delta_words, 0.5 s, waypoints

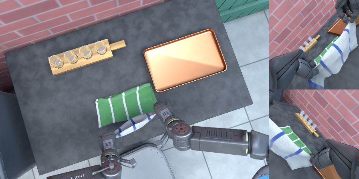R 97 951 -12, -1 100 0, -49 0 87, 0, tips 13 36 102, 17 46 106, 4 48 104, -11 41 103, -23 43 92. L -87 951 -113, 0 100 0, 24 0 -97, 0, tips 13 -33 104, 14 -45 106, 4 -44 105, -11 -39 103, -23 -40 92. Base. Camera 1125, 0 100 9, 100 0 0

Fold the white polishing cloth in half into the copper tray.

R right 23 away 2 tipaway 0t501507497i499489496m500498499r500500500l500500500 L right 23 near 1 cw 1t502481492i503516493m500506497r500500500l500500500
